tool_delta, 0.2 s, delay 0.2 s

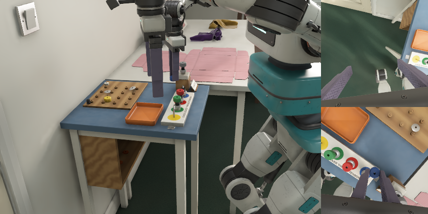R 34 467 1205, -1 100 0, -24 -1 97, 28. L -27 303 754, 0 100 0, -12 0 99, 128. Base. Camera 561, -2 45 89, 100 4 0

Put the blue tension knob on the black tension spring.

R469472509501499478492 L500500500 B500500500
